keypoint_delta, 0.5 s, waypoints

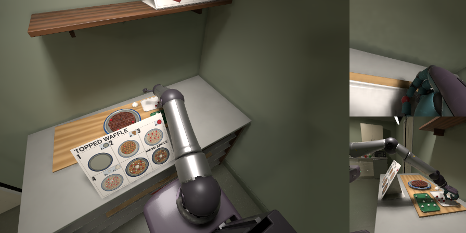R -109 781 867, 1 99 16, 6 -16 99, 2, tips 18 33 106, 18 58 108, 6 43 70, -9 40 62, -21 39 56. Base. Camera 807, 0 76 65, 100 0 0

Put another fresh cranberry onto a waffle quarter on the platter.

R452459466500500496501502487t500501499i500497499m500501497r499501497l501501499 B500500500
